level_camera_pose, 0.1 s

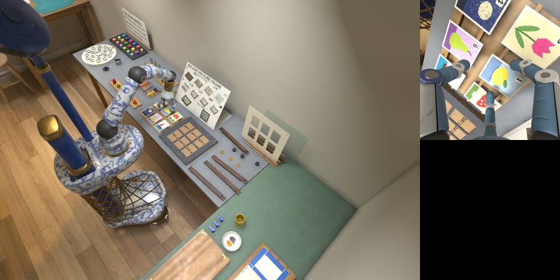R -321 1313 1244, -26 93 -25, 66 36 66, 75, tips 0 -46 147, 39 23 147, -39 23 147. Base. Camera 2186, 0 81 59, 100 0 0
R420828561474593475566536566075t500500500i500500500m500500500 B500500500

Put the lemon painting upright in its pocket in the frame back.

R420833560474593475566536566055t500512500i490494500m510494500
